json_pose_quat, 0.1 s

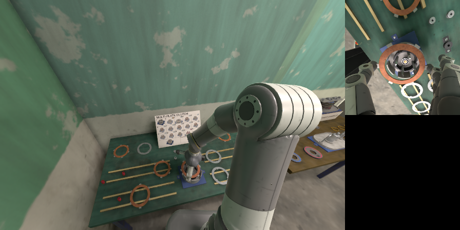R 416 50 118, 1 0 -100, 96 -28 0, 130, tips 0 -78 176, 30 99 175, 0 75 179, -30 99 175. Base. Camera 26 158 865, 78 2 -63, 3 -100 0
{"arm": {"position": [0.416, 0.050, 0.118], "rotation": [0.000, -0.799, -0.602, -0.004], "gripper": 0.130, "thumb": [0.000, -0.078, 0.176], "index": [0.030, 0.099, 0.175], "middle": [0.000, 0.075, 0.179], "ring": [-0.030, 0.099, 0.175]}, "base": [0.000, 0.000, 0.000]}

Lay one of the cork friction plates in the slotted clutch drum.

{"arm": {"position": [0.424, 0.037, 0.115], "rotation": [-0.003, -0.802, -0.597, -0.003], "gripper": 0.115, "thumb": [0.000, -0.057, 0.180], "middle": [0.000, 0.042, 0.181], "ring": [-0.030, 0.098, 0.175]}}
